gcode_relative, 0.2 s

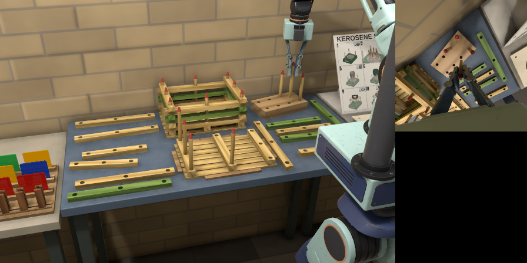R 613 -14 172, 0 0 -100, -34 -94 0, 10. Base. Camera -641 627 726, 84 -19 -51, -22 -97 -1

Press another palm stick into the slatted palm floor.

G91 G1 X-29.5 Y18.7 Z18.9 A0.0 B0.0 C0.0 S0.0
